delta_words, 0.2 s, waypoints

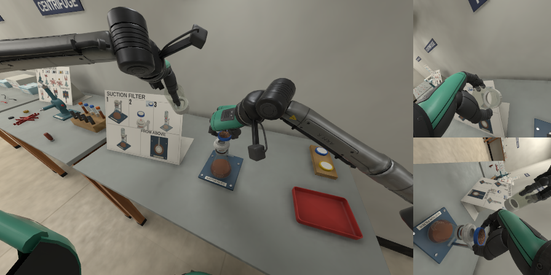R 46 291 353, 14 86 48, -96 0 28, 25, tips 15 18 124, 15 74 125, 6 44 67, -10 40 59, -21 40 54. L -104 166 405, 11 93 36, 30 32 -90, 52, tips 16 -13 125, 24 -80 125, 6 -81 126, -10 -42 56, -22 -42 51. Base. Camera 499, -3 65 76, 100 4 0

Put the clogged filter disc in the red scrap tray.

R right 79 up 20 near 43 cw 5 close 14t501511498i501489498m500500496r500501498l500501498 L right 0 close 15t502471494i498516497m499517495r500501501l501501501 B500500500
